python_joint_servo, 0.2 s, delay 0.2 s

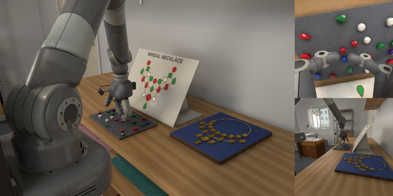R joints -26 39 16 103 -24 42 -36, 489 361 834, 2 7 -100, 26 96 7, 15, tips 0 -21 158, 30 125 157, 0 18 160, -30 124 157. Torso joints 726. Camera -102 -517 1324, 60 71 -36, 76 -65 -3
arm.servo_j([-0.453, 0.683, 0.287, 1.803, -0.427, 0.736, -0.636])
arm.gripper.move(0.015)
arm.move_thumb(0.000, -0.021, 0.158)
arm.move_index(0.030, 0.125, 0.157)
arm.move_middle(0.000, 0.018, 0.160)
arm.move_ring(-0.030, 0.124, 0.157)
torso.move(0.726)

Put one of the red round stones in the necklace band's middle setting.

arm.servo_j([-0.460, 0.714, 0.278, 1.804, -0.428, 0.698, -0.617])
arm.move_thumb(0.000, -0.020, 0.158)
